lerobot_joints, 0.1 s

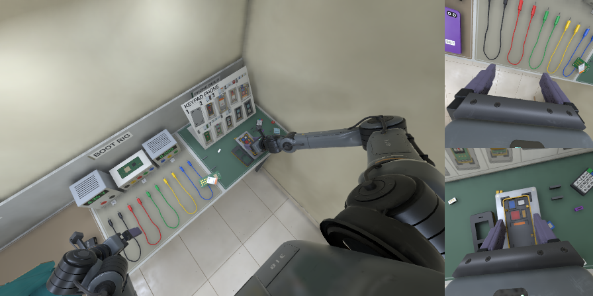R joints 11 67 -64 92 -1 -23 -101, 421 -432 31, 58 1 -82, 2 -100 0, 60. L joints -8 11 -6 128 38 -115 160, 370 269 227, 12 -10 -99, 9 -99 11, 94. Torso joints 601. Base. Head -40 66. Camera 206 -38 891, 31 -26 -91, -64 -77 0
{"right_j1.pos": 11.3, "right_j2.pos": 66.8, "right_j3.pos": -63.8, "right_j4.pos": 92.3, "right_j5.pos": -0.7, "right_j6.pos": -22.8, "right_j7.pos": -100.6, "right_grip.pos": 64, "left_j1.pos": -7.8, "left_j2.pos": 11.3, "left_j3.pos": -5.8, "left_j4.pos": 127.6, "left_j5.pos": 37.6, "left_j6.pos": -115.2, "left_j7.pos": 159.7, "left_grip.pos": 100, "t1.pos": 600.7, "forward.pos": 0.0, "left.pos": 0.0, "turn_left.pos": 0.0, "pan.pos": -39.7, "tilt.pos": 65.9}

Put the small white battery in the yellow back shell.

{"right_j1.pos": 11.4, "right_j2.pos": 67.5, "right_j3.pos": -63.6, "right_j4.pos": 93.2, "right_j5.pos": -1.0, "right_j6.pos": -23.2, "right_j7.pos": -100.3, "right_grip.pos": 77, "left_j1.pos": -7.8, "left_j2.pos": 11.2, "left_j3.pos": -5.8, "left_j4.pos": 127.6, "left_j5.pos": 37.6, "left_j6.pos": -115.2, "left_j7.pos": 159.7, "left_grip.pos": 100, "t1.pos": 600.8, "forward.pos": 0.0, "left.pos": 0.1, "turn_left.pos": 0.0, "pan.pos": -39.7, "tilt.pos": 65.9}
